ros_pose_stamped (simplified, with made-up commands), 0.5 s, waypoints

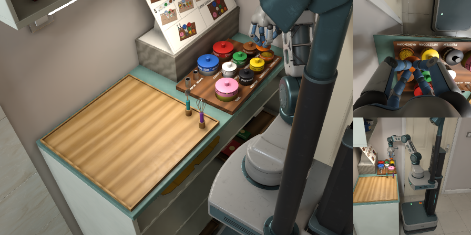R 348 -510 935, 0 1 -100, 71 70 0, 11, tips 0 -15 156, 15 0 156, 0 15 156, -15 0 156. Base. Camera -188 668 1838, 46 -53 -72, -80 -60 -7
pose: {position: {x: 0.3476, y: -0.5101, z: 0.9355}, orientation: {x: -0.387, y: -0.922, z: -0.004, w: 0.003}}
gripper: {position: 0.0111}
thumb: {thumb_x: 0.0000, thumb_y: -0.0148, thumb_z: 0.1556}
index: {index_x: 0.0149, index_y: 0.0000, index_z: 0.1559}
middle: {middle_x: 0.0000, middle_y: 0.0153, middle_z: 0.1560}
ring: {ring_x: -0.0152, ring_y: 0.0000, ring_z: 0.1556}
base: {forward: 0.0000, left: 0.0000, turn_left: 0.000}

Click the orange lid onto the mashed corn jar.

pose: {position: {x: 0.3390, y: -0.5291, z: 0.9144}, orientation: {x: -0.387, y: -0.922, z: -0.001, w: 0.001}}
gripper: {position: 0.0000}
thumb: {thumb_x: 0.0000, thumb_y: 0.0042, thumb_z: 0.1446}
index: {index_x: -0.0141, index_y: 0.0000, index_z: 0.1358}
middle: {middle_x: 0.0000, middle_y: -0.0152, middle_z: 0.1355}
ring: {ring_x: 0.0143, ring_y: 0.0000, ring_z: 0.1361}
base: {forward: -0.0001, left: 0.0000, turn_left: 0.000}
